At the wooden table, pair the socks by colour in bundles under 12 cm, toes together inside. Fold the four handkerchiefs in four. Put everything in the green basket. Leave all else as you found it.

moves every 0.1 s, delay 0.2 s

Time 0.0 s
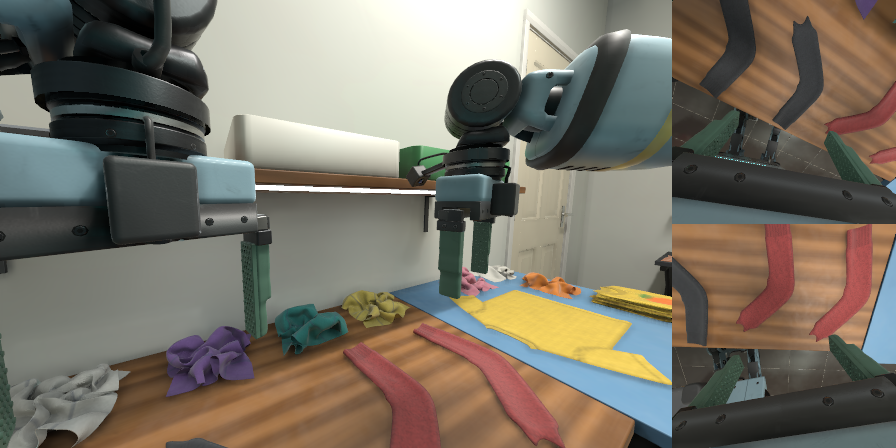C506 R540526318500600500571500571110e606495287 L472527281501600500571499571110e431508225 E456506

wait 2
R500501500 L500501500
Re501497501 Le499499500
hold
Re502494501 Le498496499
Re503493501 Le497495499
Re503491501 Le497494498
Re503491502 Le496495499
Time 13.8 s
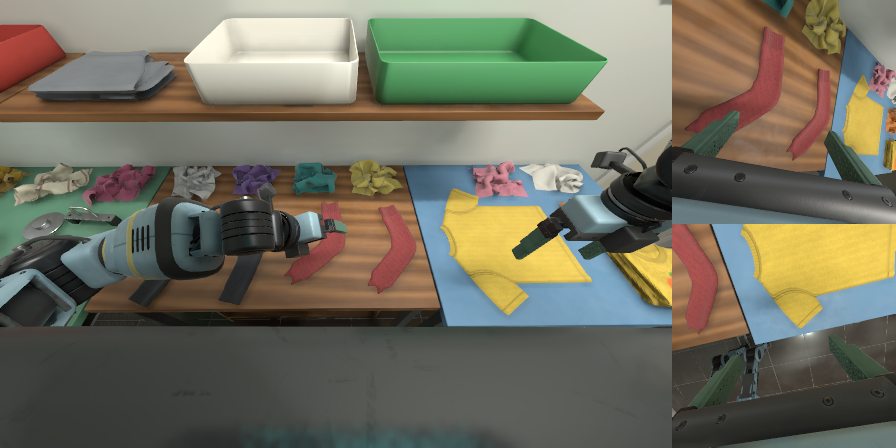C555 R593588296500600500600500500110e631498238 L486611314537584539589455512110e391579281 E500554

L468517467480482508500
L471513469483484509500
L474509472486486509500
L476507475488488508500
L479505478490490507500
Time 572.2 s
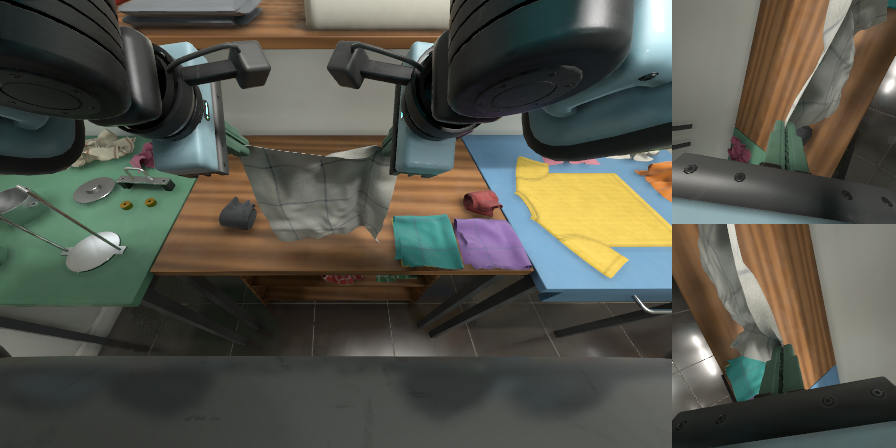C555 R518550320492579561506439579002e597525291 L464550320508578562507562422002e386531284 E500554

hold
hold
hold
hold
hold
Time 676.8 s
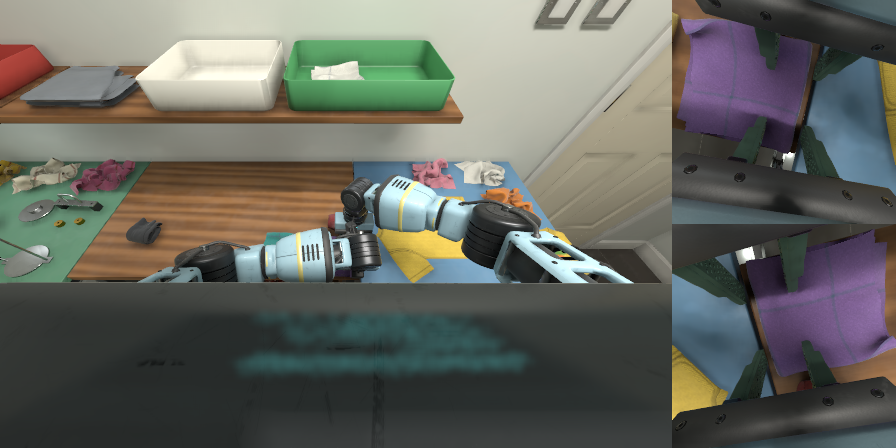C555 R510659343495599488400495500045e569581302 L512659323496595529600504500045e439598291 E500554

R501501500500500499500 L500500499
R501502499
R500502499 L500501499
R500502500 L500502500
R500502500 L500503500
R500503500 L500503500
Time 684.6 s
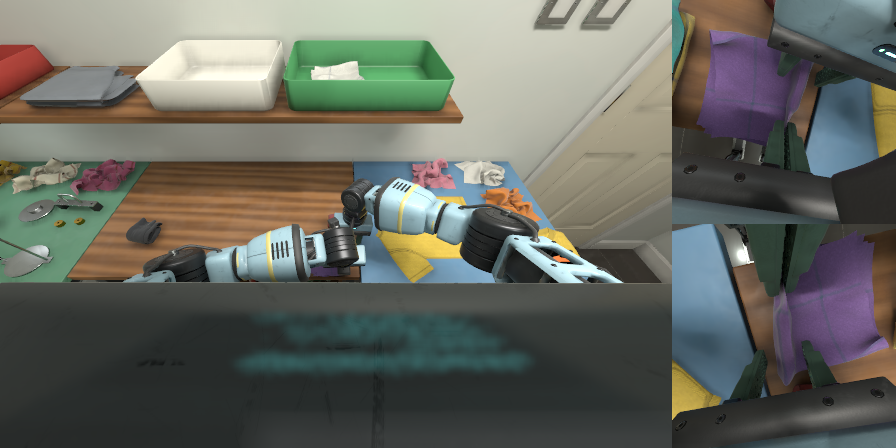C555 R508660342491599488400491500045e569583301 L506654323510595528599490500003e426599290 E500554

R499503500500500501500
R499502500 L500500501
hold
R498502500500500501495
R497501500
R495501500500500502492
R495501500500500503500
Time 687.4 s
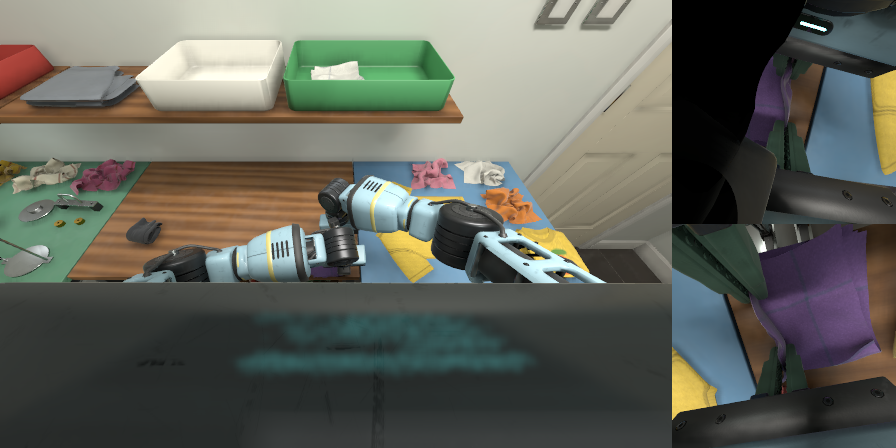C555 R503660342509599488400509500007e554581302 L506654323510595529599490501003e426599290 E500554

R500499500
R501498500
R501497500
R501496500
R501496500
R501495500
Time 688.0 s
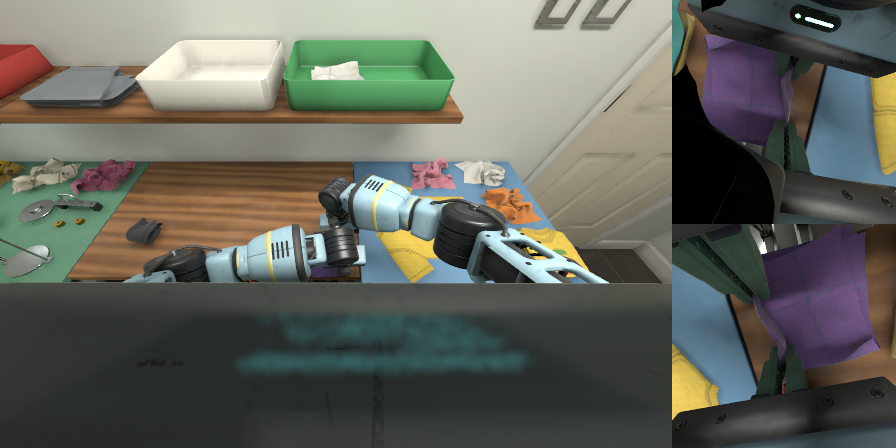C555 R503659342509599488400509500007e556581303 L507654323510595529599490500003e426599289 E500554

R501494499
R501492500
R501493500
R501496500
hold
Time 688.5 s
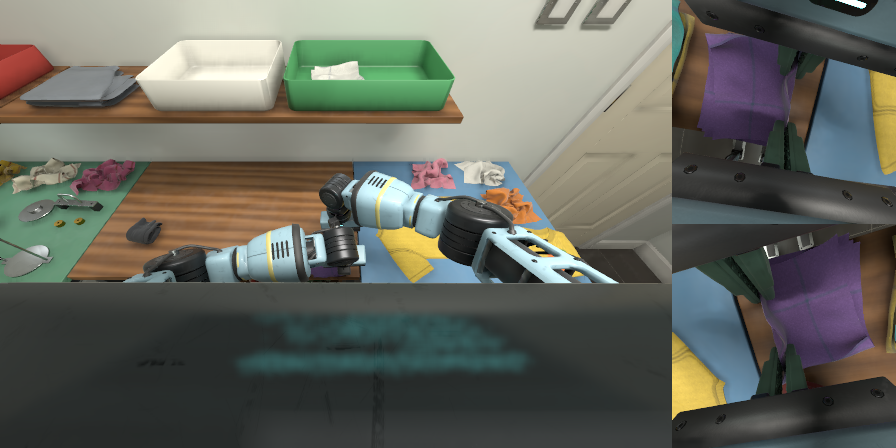C555 R504655342509599488400509500007e558580303 L507654323510595529599490500003e426599290 E500554

hold
R500500500
R500499500 L500499500
R498494500500500501500 L499495499500500501500
R497488499499500502500 L497489499500500502500
R496481499499500502500 L496482499500500503500
R495476499500501503500 L495477500500500503500
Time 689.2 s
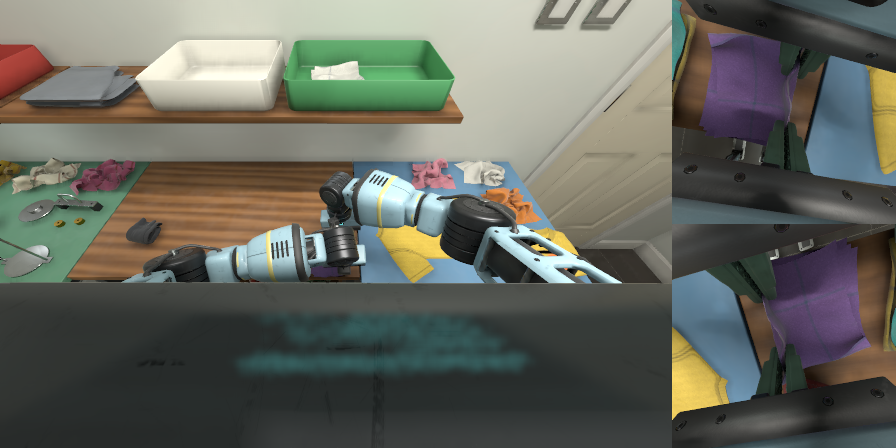C555 R504653342508599488400508500007e559579304 L506652323509595529600491500003e426598290 E500554

R495472500500501503500 L495473499500501503500e499487510
R496470500500500503500 L495471499500501504500
R497468499500501504500 L495468500500501504500
R499468499499503504500 L496468500500503504500
R499467500499504504500 L496467500500505504500
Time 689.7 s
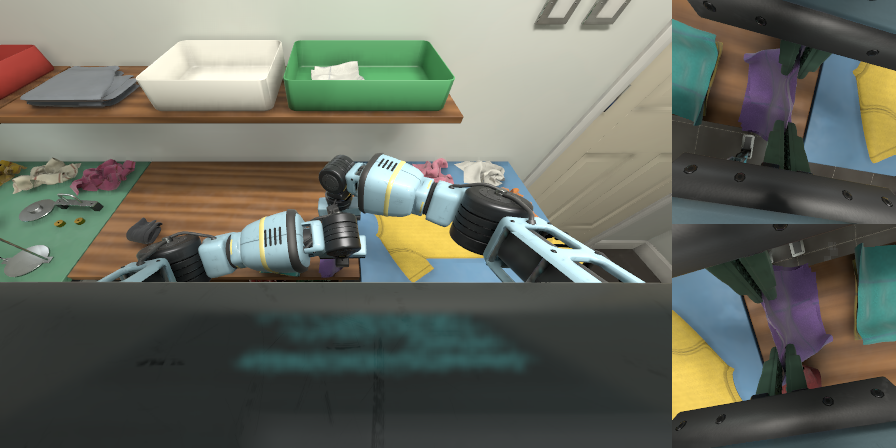C555 R501638342503599488400503501007e565573306 L503638323503596529600497499003e425592295 E500554

R499469501500505504500 L496469500500505504500
R500475500500507503500e511489503 L496475500500506504500e501484511
R501480500500509504500 L497480500500508504500e499479513
R503484500500510504500 L497484502500511504500e496476513
R505486500501512503500 L497485503500513504500e495479510
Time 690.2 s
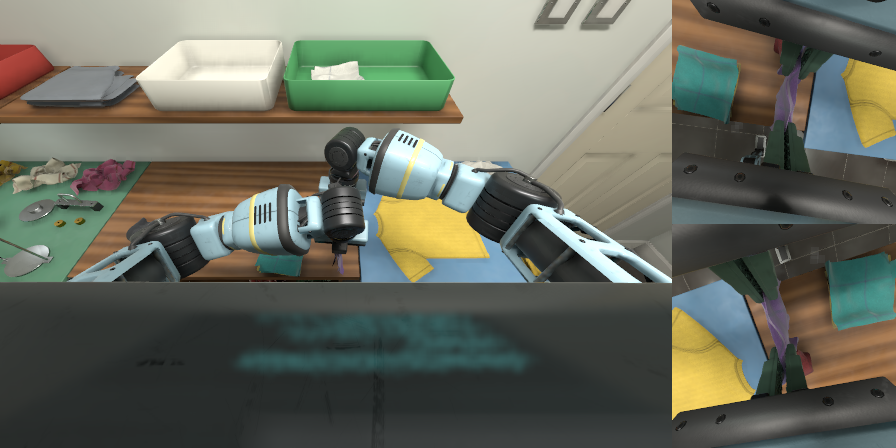C555 R501622341494599488401496511007e571568308 L501622323500595530599504489003e425583301 E500554

R506487500501515503500 L496487503501514504500e494484507
R508489500501517504500 L497489503501516503500
R509490500501517504500 L498490504501518503500
R509489500501518504500 L498489505501518503500
R508489500501518503500 L499489504501517504500
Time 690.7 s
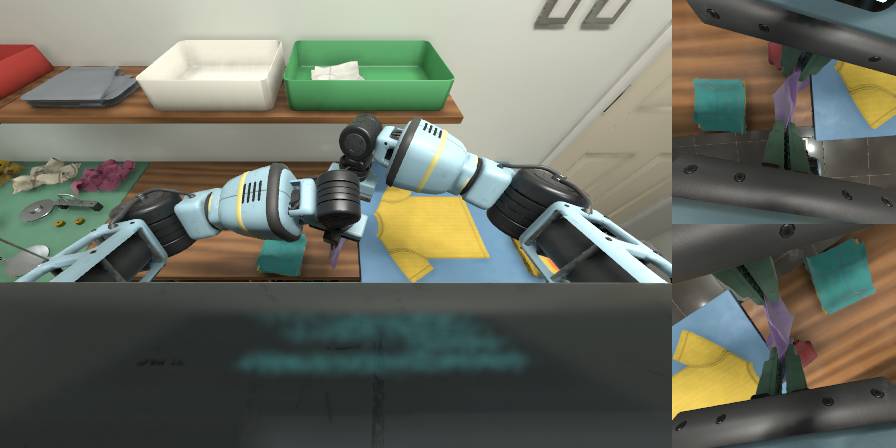C555 R505615341485599493408488537007e580568306 L499615325501595531592511463003e422574305 E500554

R509488500502517503500 L499487504502517504500
R508486500502516503500 L499486505502516503500
R507486499502515503500 L500486505502516503500
R506485499503516503500 L501485506503516503500
R506484499504516504500 L501485506503516503500
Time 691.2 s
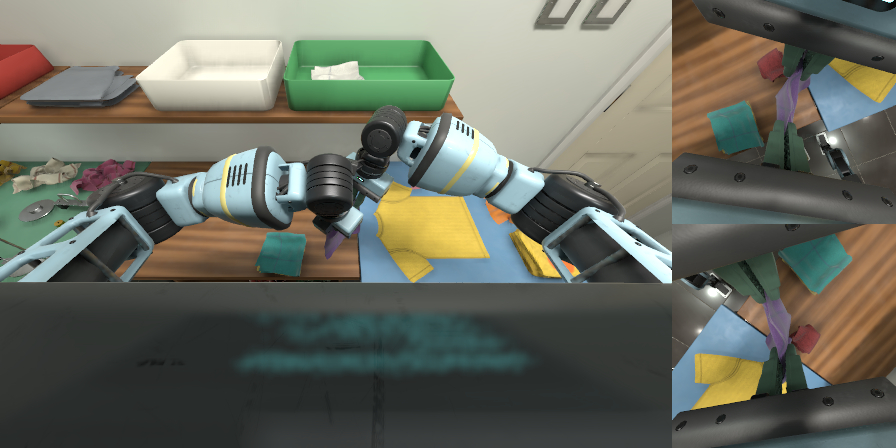C555 R509608341478597503426481564007e589567303 L499608327506594534575518436003e419567307 E500554

R506484498504516503500 L501483506504517503500
R506484498504517503500 L501483506504517503500
R505482498504517503500 L501482507504517503500
R506482498504516502500 L502481508505516502500e494483502
R506481498505515502500 L502481508505515502500
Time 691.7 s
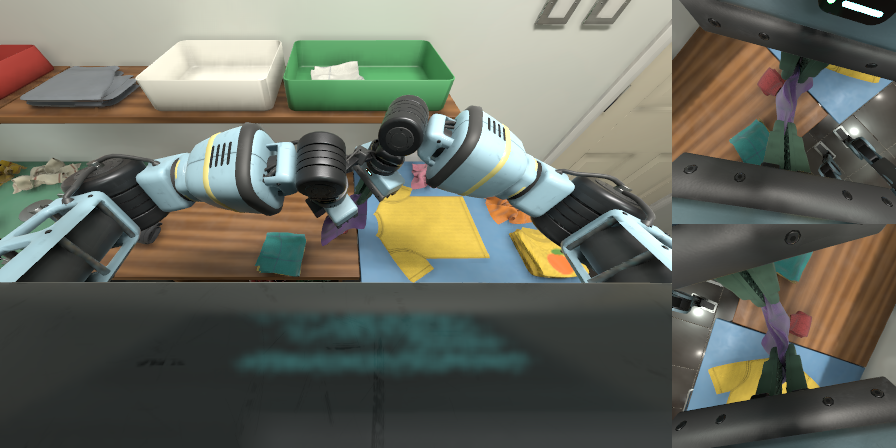C555 R513599340475595518451472582004e595566301 L499599330511592537550527418003e416560309 E500554

R506480498505514502500 L501480507505515502500
R507479499505513502500 L501479507505513502500
R506478500505512502500 L501478508506511502500
R506477501506510502500 L502477508506510502500
R506476502506509501500 L502476507506509501500
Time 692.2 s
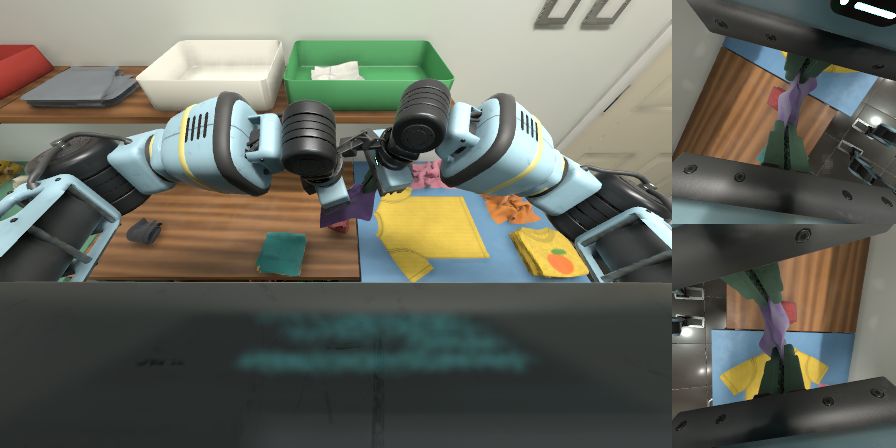C555 R516588340478592533476462589003e598563301 L500588335519589542524537411003e413552309 E500554

R506473503507508501500 L503473508507508501500
R505471503508507501500 L504471508508508501500
R506469503508508500500e500481504 L505469507508508501500
R505467504507507500500 L506468507508507501500
R505467504507506501500 L506467508508506500500
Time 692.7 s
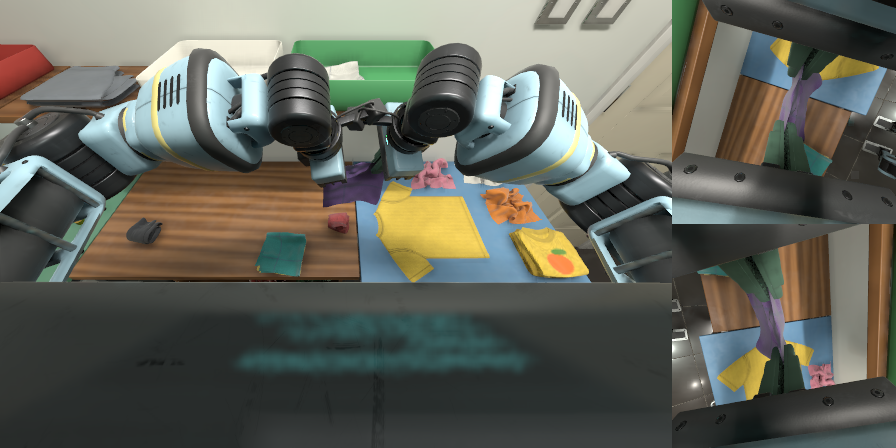C555 R519573341483586548491450586003e599555302 L502573339524583550508550414003e413543310 E500554

R505467504507505501500e502477502 L506467507507505500500
R505467503507504500500e504470500 L506467506507504500500
R505468503507503500500e503474499 L505468506506503500500
R505468504506502500500e503477499 L505468506506502500500
R505470505505501500500e504473497 L504469506505501500500
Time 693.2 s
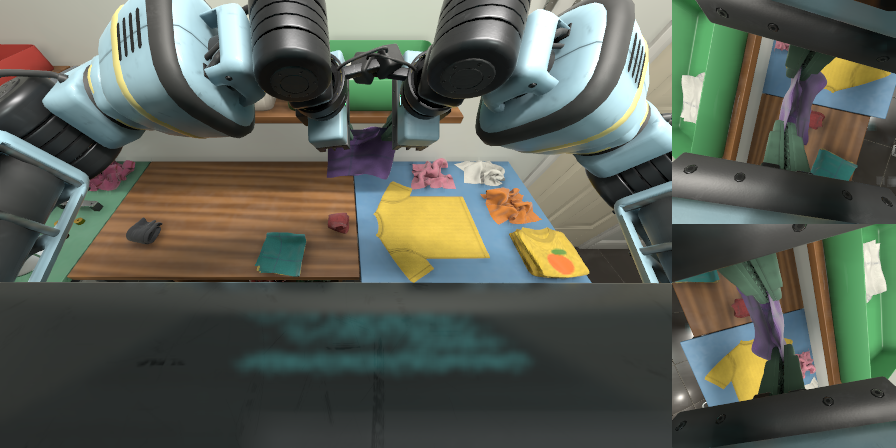C555 R522555343488578561500438579003e599542303 L505555343529576559500561421003e414534310 E500554

R504468505505500500500e504474496 L504468506505500500500
R503468505505500500500e501480497 L504468504505500500500
R503472505504500500500 L503473504504500500500
R503476504503499500500 L503476504504499500500
R502482504502499500500 L502481503
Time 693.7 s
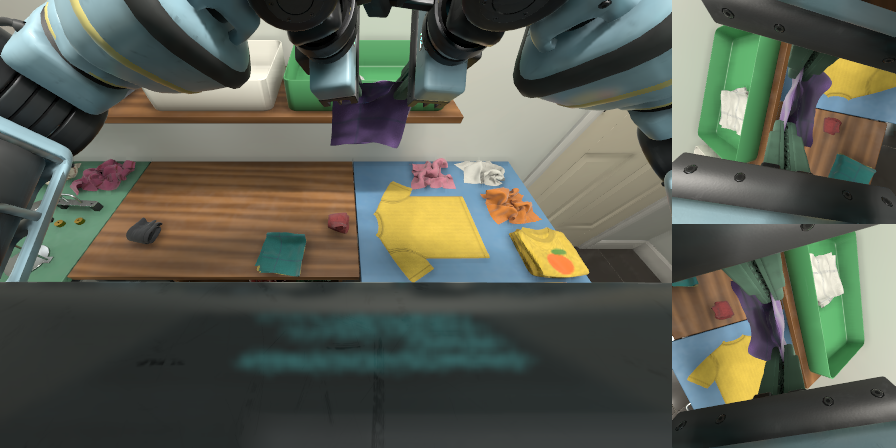C555 R524538345488572569501431572003e600530302 L507538345530570565499568427003e418525309 E500554

R502487503502500500500 L502487502502499500500
R501493501501500500500 L501494501
hold
hold
hold
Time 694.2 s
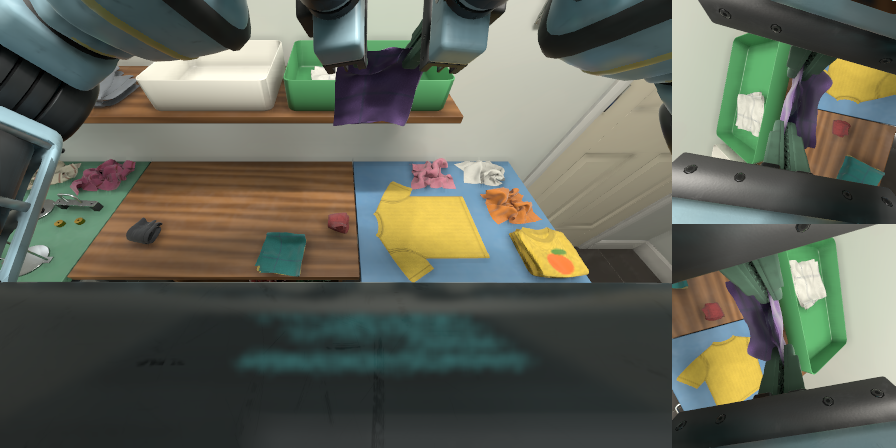C555 R525530347488570571501429570003e600528301 L508530346529568568500571429003e420522309 E500554

hold
hold
hold
hold
hold
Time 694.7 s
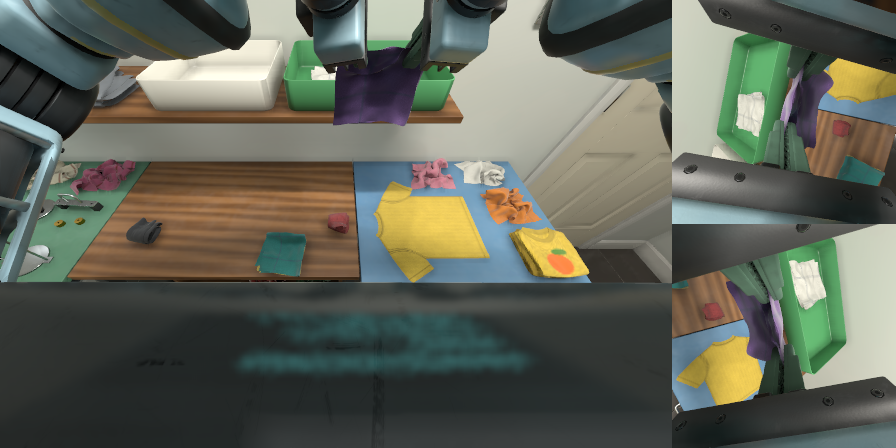C555 R525530347488570571501429570003e600528301 L508530346529567568500571429003e420522309 E500554

B501501500
B506505500
B515513500
B524521500
B530527500
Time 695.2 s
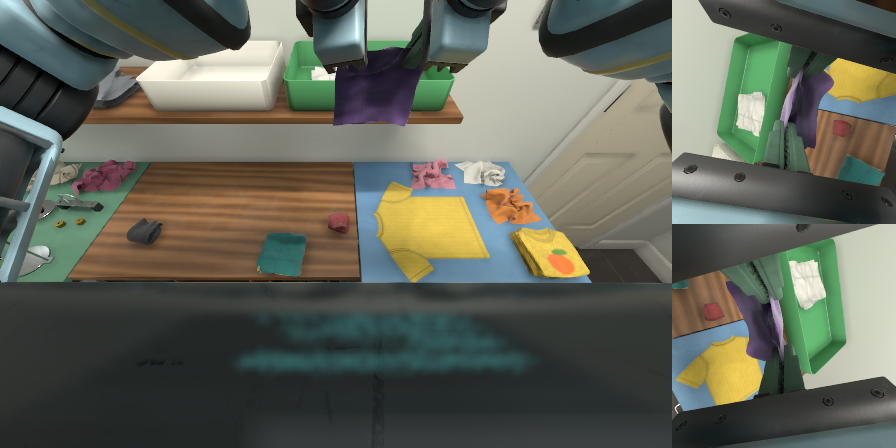C554 R525530347488570571501429570003e598528304 L508530347529567568500571430003e418522311 E500554

B533529499
B532528499
B527524500
B520517500
B510509500
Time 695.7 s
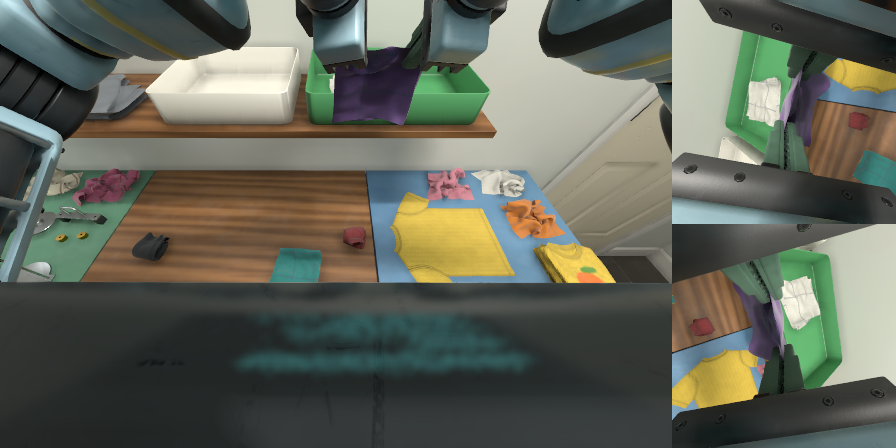C555 R526530346488570570500429570003e600528302 L508530346529568568500571429003e419522310 E500554

hold
hold
hold
hold
hold
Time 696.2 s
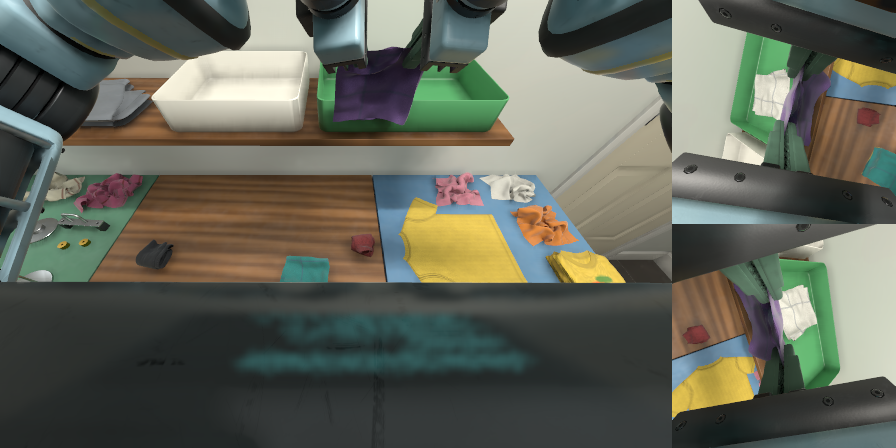C555 R525530347488570571501429570003e600527302 L508530346529567568500571430003e420522309 E500554

hold
hold
hold
hold
hold
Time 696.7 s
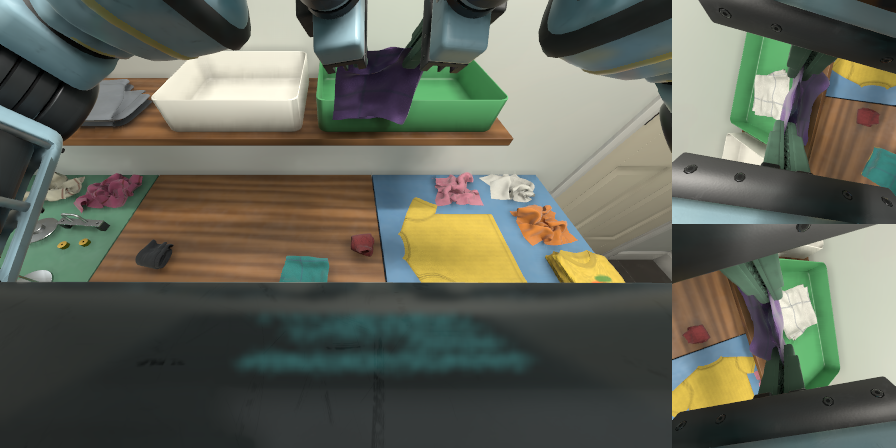C555 R525530347488570571501429570003e600528301 L508530346529567568500571429003e420522309 E500554

hold
hold
hold
R500500500
hold
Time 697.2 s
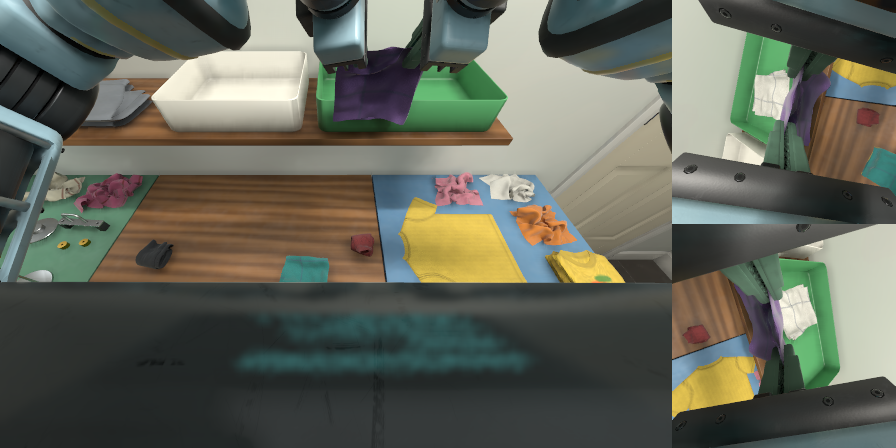C555 R525530347488570571501429570003e600528301 L508530346529568568500571429003e420522309 E500554

hold
hold
hold
hold
hold
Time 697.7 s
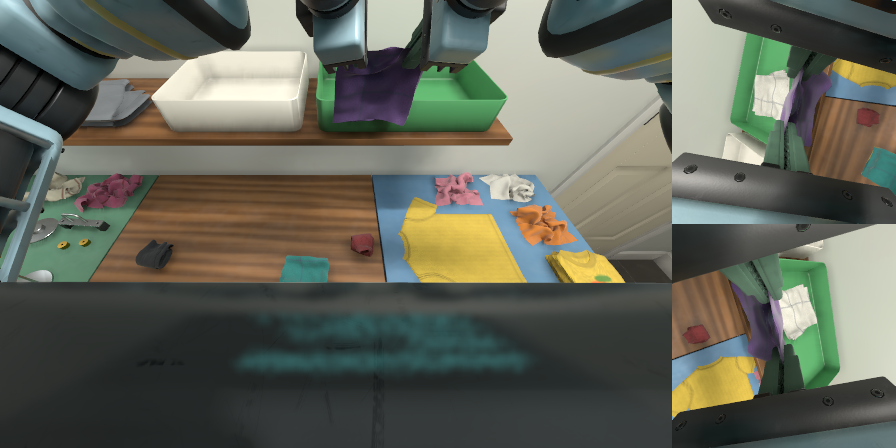C555 R525530347488570571501429570003e600528301 L508530346529568568500571429003e420522309 E500554

hold
hold
hold
R500501503 L500501504
R500502508499500500500 L500502508499500500500
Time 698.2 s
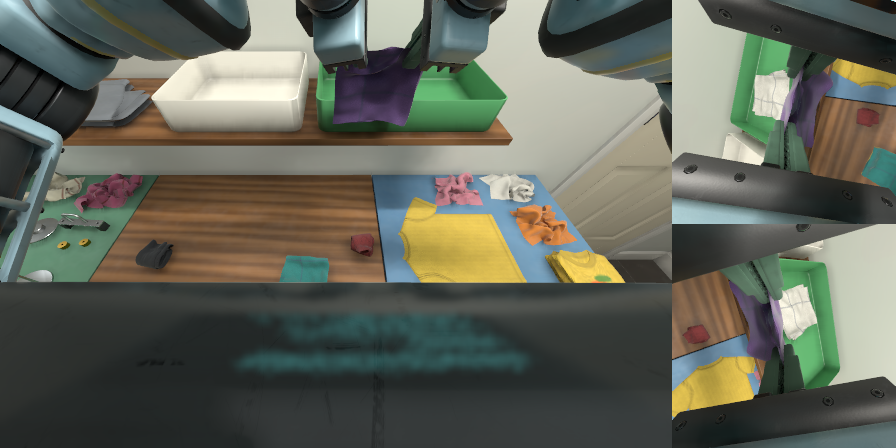C555 R525530347488570571501429570003e600528301 L508530346529568568500571429003e420522309 E500554

R500504512 L500504512
R501505515499500500500 L500505515499500500500
R501506517498500500500 L500506517499500500500
R500506518498500500500 L501506518498500500500
R500507518498500500500 L501506518498500500500
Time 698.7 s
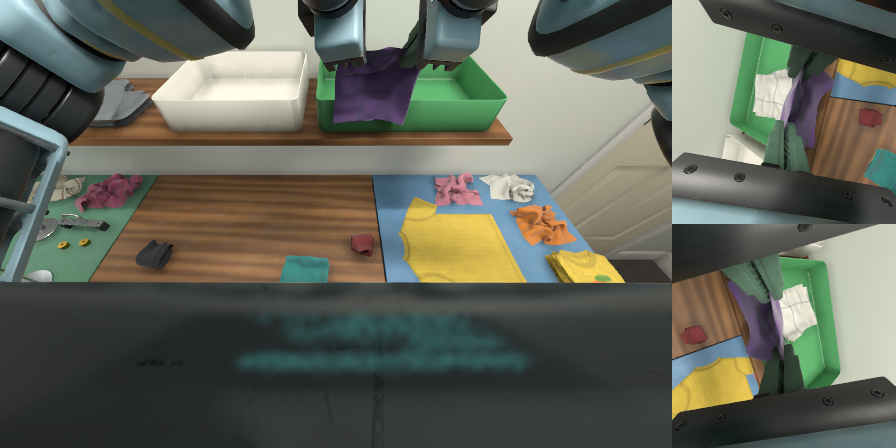C555 R526532352488571569500430572003e599529302 L508532352529569566500569428003e421524310 E500554

R501507517498500500500 L500506518498500500500
R501507517498500500500 L500507518498500500500
R501508517498500500500 L501508518498500500500
R501509517497500500500 L501509517498500500500
R501508517497500500500 L501509517497500500500
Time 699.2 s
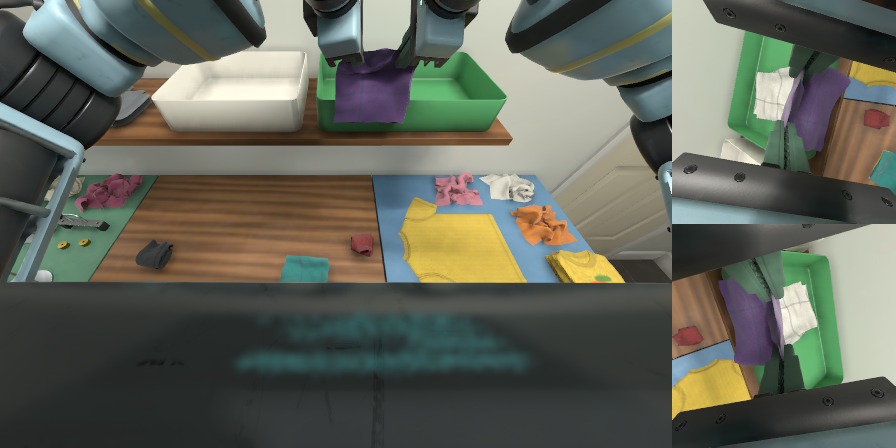C555 R526536362488574566500434575003e597531304 L509536362529572563500566425003e423526311 E500554

R500508517497500500500 L501509517497500500500
R500509517497500500500 L500509516497500500500
R501509517497500500500 L500509516497500500500
R501509517497500500500 L500509517497500500500
R500509517497500500500 L500508517497500500500
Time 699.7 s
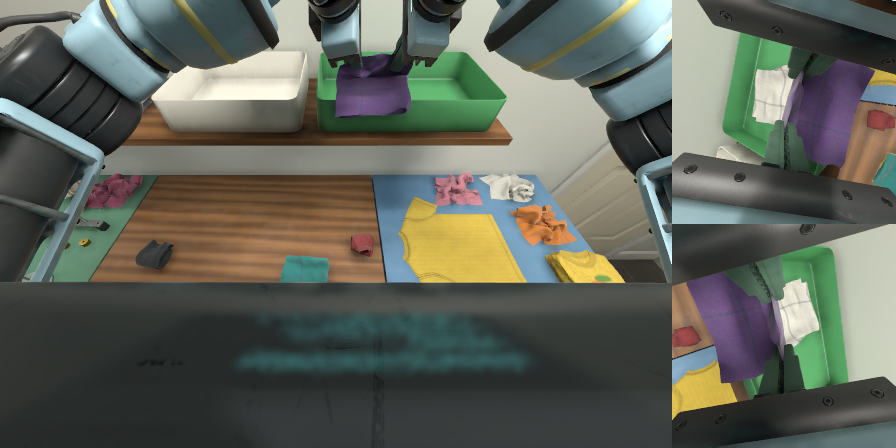C555 R526541372488578561500439579003e593533306 L509541372529575559500562421003e427529311 E500554

R500508516497500500500 L500508517496500500500
R500507515497500500500 L500507515496500500500
R500506513497500500500 L500506513497500500500
R500505510498500500500 L500504510
R500503506499500500500 L500503507499500500500
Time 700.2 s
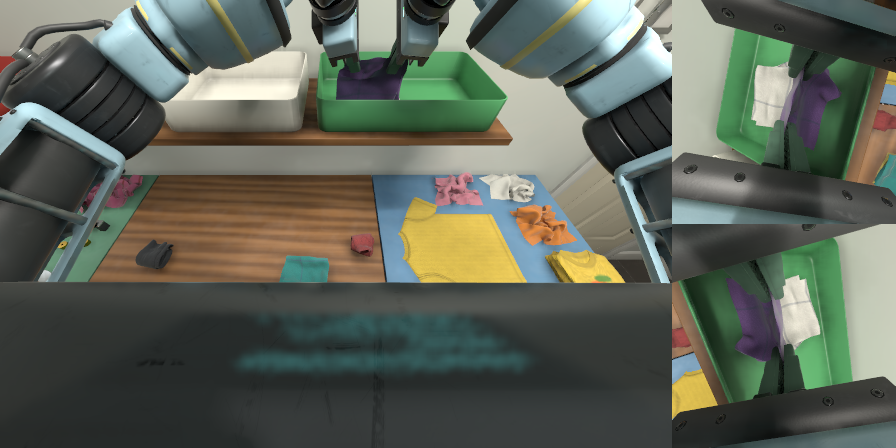C555 R526545381488582556500444583003e587534308 L509545381529579553500556417003e433530312 E500554

R500501503
R500500501
L500500500
hold
hold
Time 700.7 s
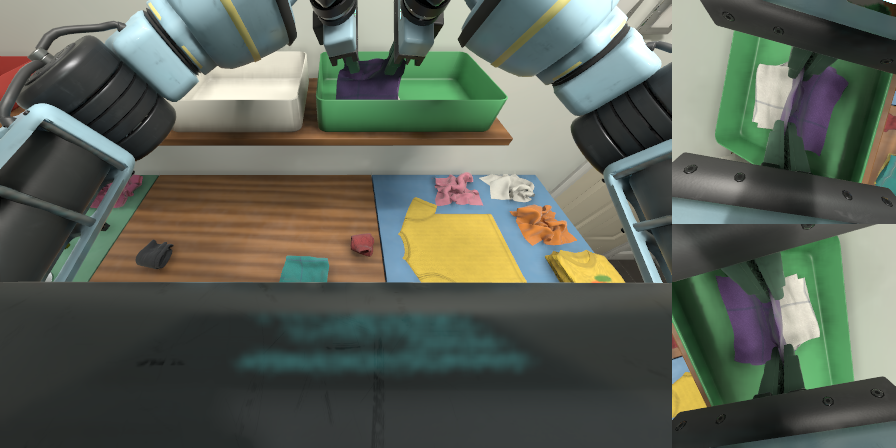C555 R526547383488583555500445584003e586534308 L509546383529580552500555416003e435530312 E500554

R500501503499500500500 L500501503
R500502506 L499502505499500500500
R500504509499500500500 L499504508498499500500
R500506510498500501500 L499505511
R500507512 L500506512499500501500
R500507513499499501500 L500507512499500501500
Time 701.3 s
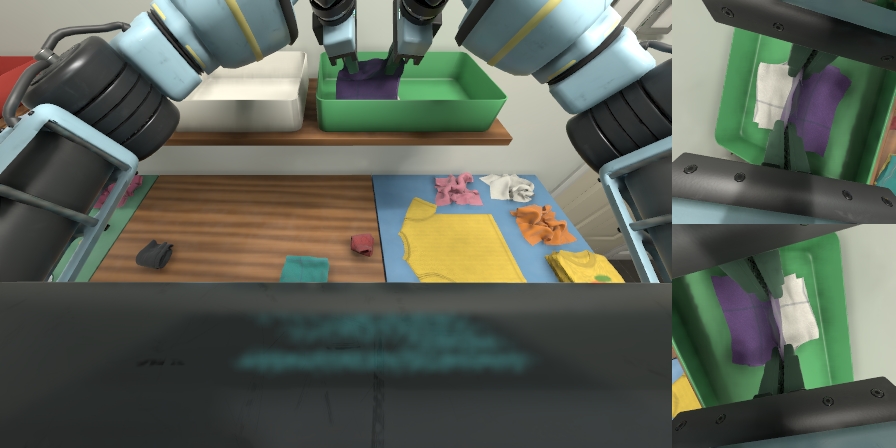C555 R526548386487584553500447585003e584534309 L509548386529581551500553415003e438530312 E500554

R500508512499499501500 L499507512499499501500
R500508512499500501500 L499508512499499501500
R500508512499500501500 L500508512499499502500
R500509511499499501500 L500509511499499502500
R501510511 L500509510
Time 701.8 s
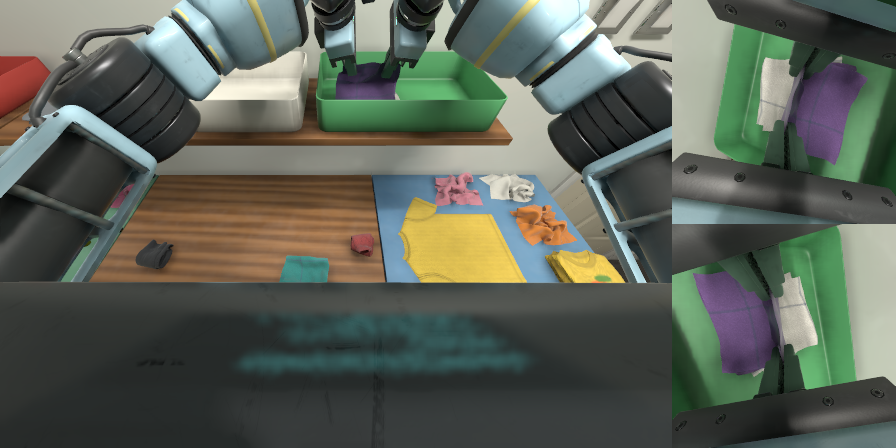C555 R526552393485585550500449586003e579535310 L509552393527583549500551414003e445530311 E500554

R500511510499499501500 L500510510499499501500
R500512509 L499511509
R501512508 L500511508
R500512506499500500500 L500511507499500500500
R500510505 L500510505
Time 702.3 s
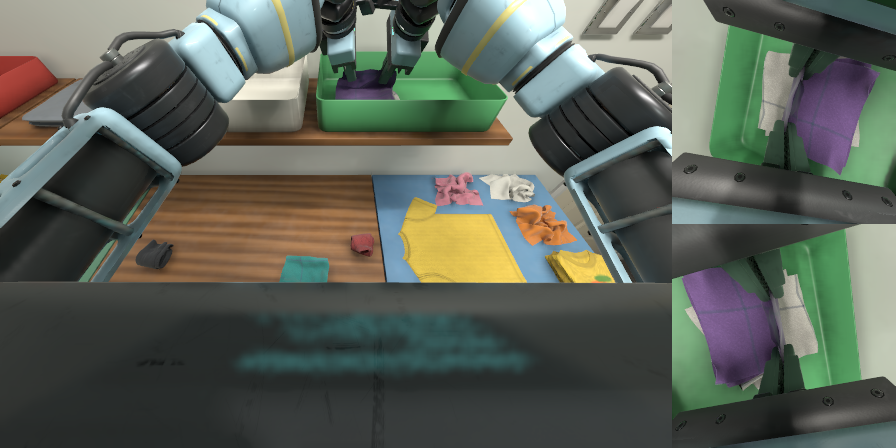C555 R526558398483586549500451587003e575537311 L509557398525584548500550413003e453531310 E500554

R500508504 L500508503
R500506502 L500507502
R500503501
hold
hold
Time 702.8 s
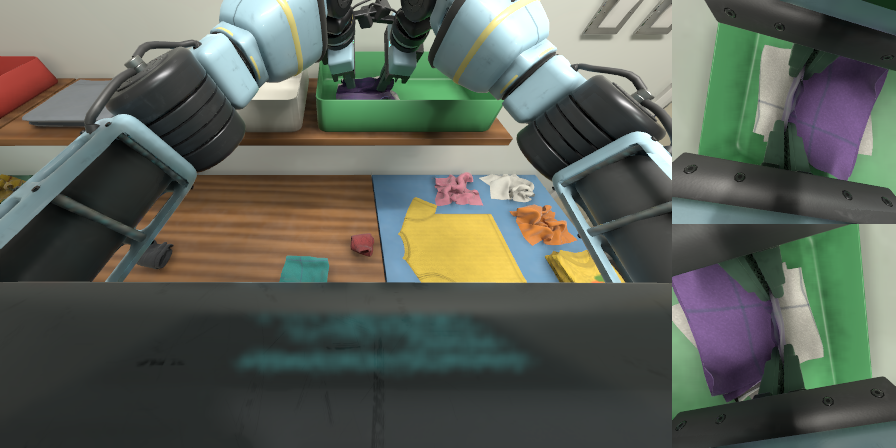C555 R526563400483586548500451587003e574539312 L509562400525584547500549413003e457531309 E500554

hold
hold
R500499502499500500523 L499499503499500500523
R500497504 L499498505
R500496506
R500497505
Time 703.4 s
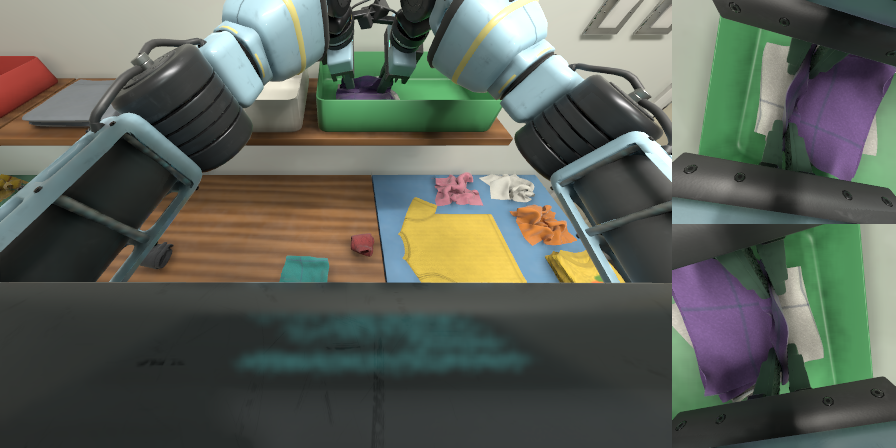C555 R526562401483587547500452588025e572538312 L509562401525585547500548412020e463529307 E500554

R500498503
hold
R500499501
hold
hold
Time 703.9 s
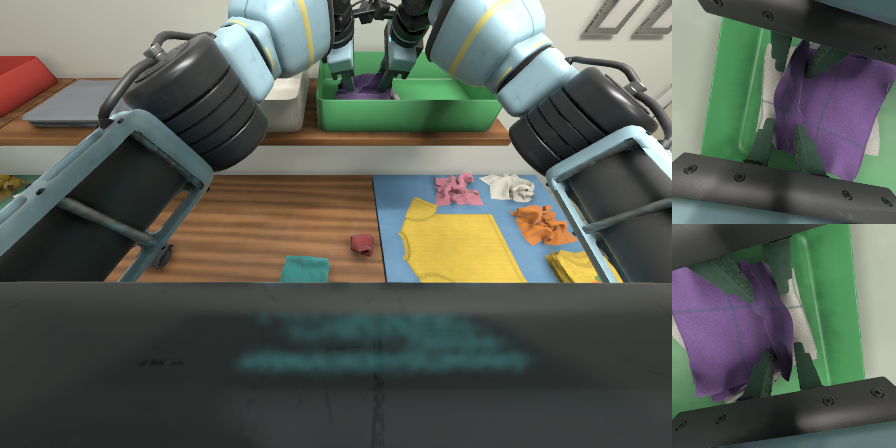C555 R526561403483587547500452588026e570537312 L509561401525585547500548412026e465528306 E500554

hold
R500498501503500500500 L500496503503500501500e491502504
R501494503506500500503 L500491506506500501503
R501490504507500500500 L499488507507500500500
R500486505508501500500e510496498 L499484508507500500500
R501482506508501499500 L499481507507500499500
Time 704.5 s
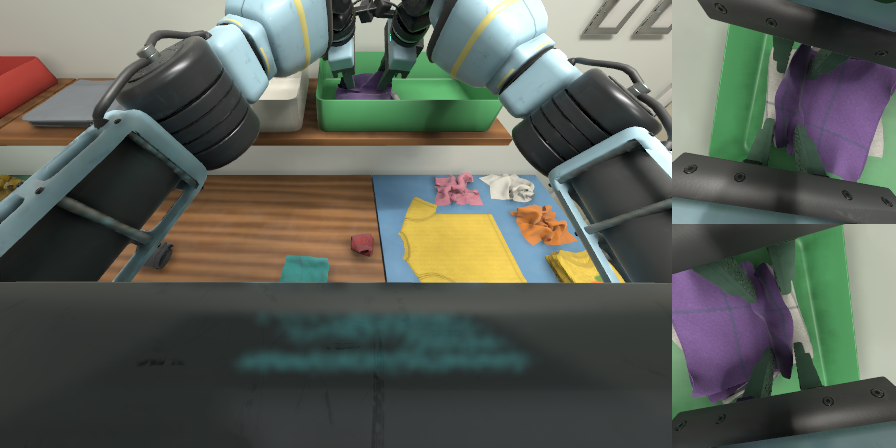C555 R526559404483584552500447585029e572537312 L509559403524582552500553415026e459529308 E500554

R502479505507501499500 L499479505507501499503
R502479500505501498500 L498480502506502499503
R501479496504501498500 L498481497504502498500
R502481491504501498500 L498482491503501498500
R502482487503501499500 L498483488503501498500
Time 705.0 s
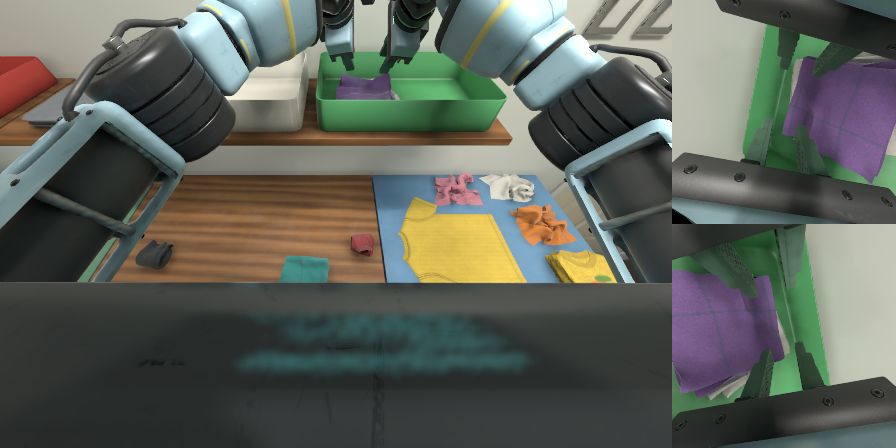C555 R527549405486577562500437578029e575533311 L508548405526575561499563422029e451527310 E500554

R502484486501501499500 L498485486
R502487485 L497488486
R502489484500500500500 L498489485
R503490483 L498490483
R503491482 L498491481e483495499
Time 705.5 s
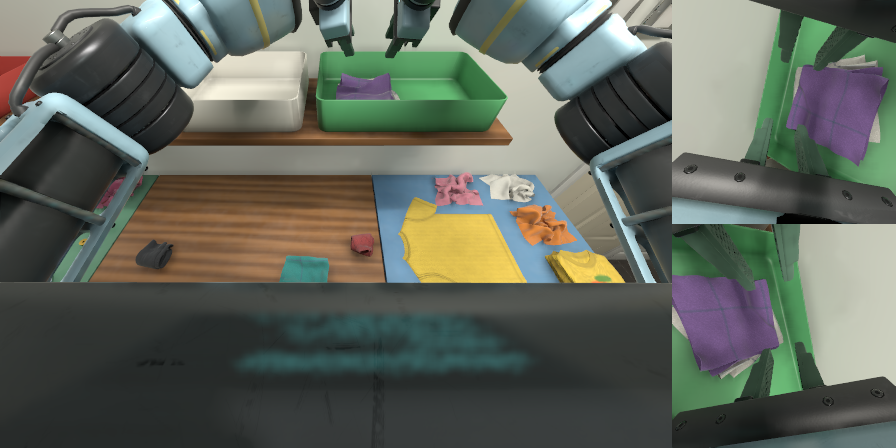C555 R528540398488575565500434575029e582531309 L507540398529572563500566425029e440526311 E500554

R502492481499500500500 L498492480e483495499
R501494481 L498494481499500500500e486496499
R501497483498500500500 L499497483
R502497487 L499497487499500500500
R501498491 L500498491
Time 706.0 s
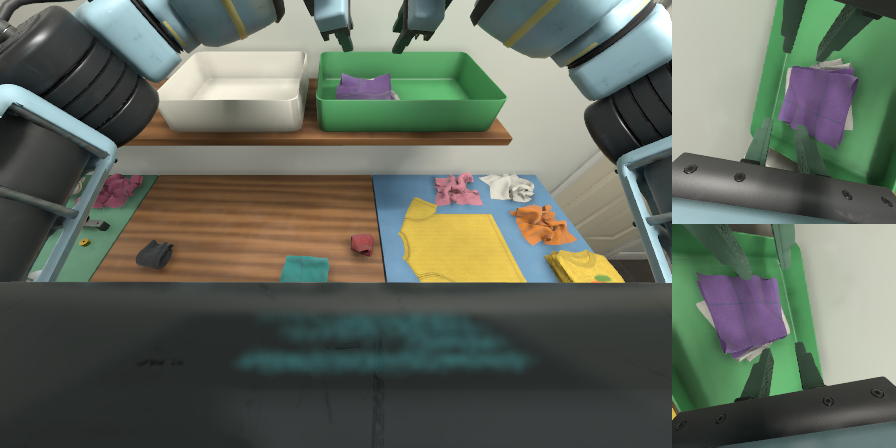C555 R529536388488575565500435576029e588530307 L506536388528573563500565424029e431524311 E500554

R500500495 L500500495499501500500
hold
hold
hold
hold
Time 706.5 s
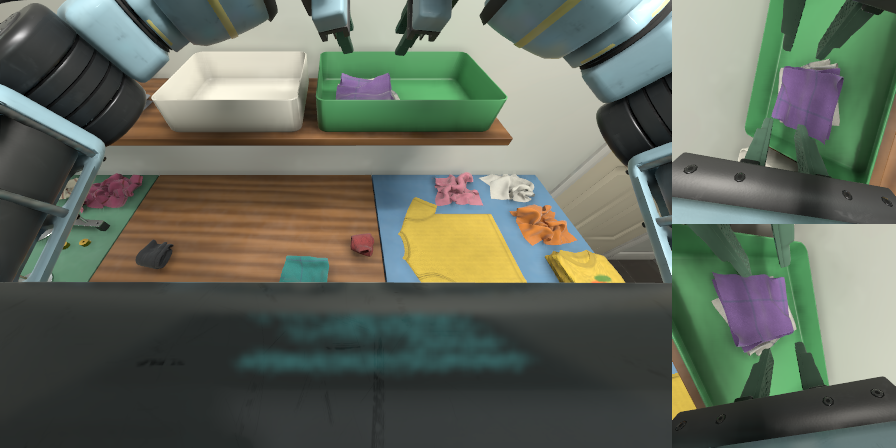C555 R529535384488576564500435576029e589530307 L505535385529573562499565424029e430524311 E500554

B495504500
B487512501
B478521501
B472527501
B469529501
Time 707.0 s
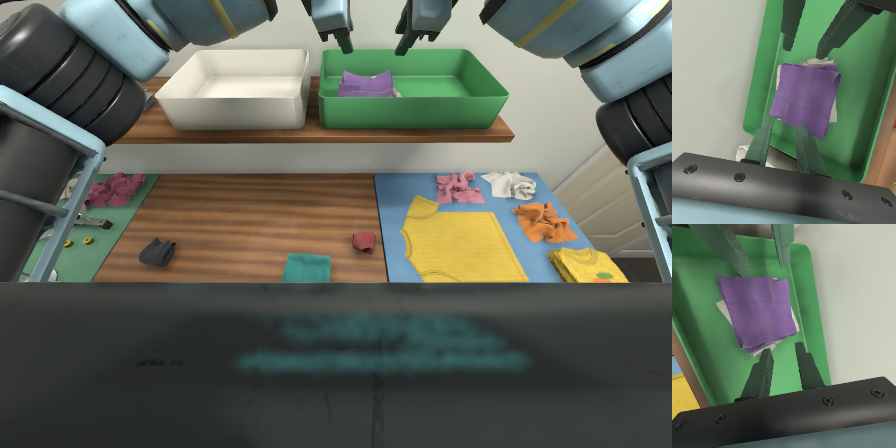C555 R529536384488576564500436577029e588530306 L505536384529574561499564423029e429524310 E500554

B470528501
B474525501
B480519501
B489510500
hold
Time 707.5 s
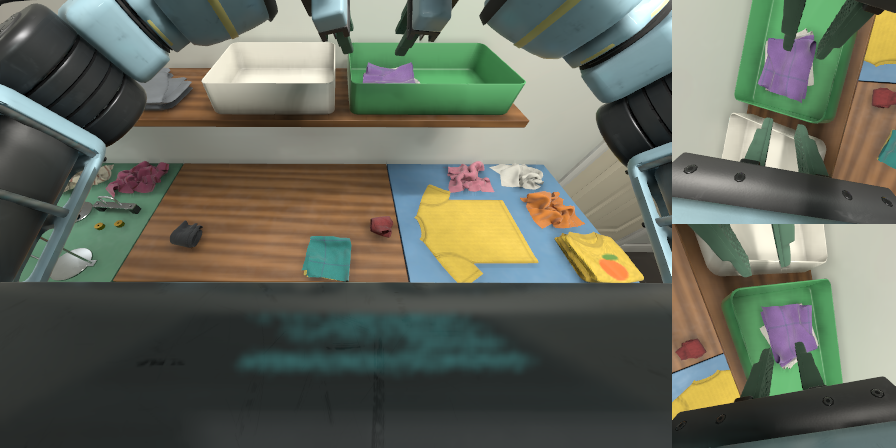C555 R530535385488576564500435576029e590530307 L506535385529573562499565424029e430524311 E500554

hold
hold
hold
L497498498
hold
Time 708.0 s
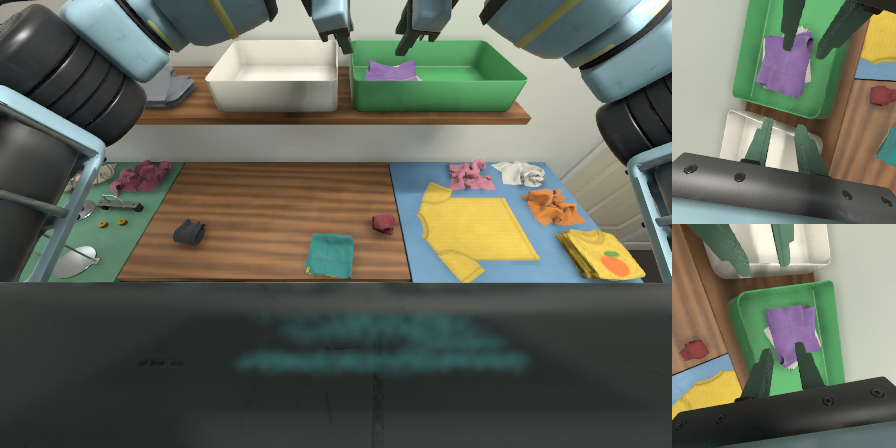C555 R529536384488576564500436576029e589530306 L505535385529573561499564423029e430524310 E500554

hold
hold
hold
hold
R499500490 L499500490
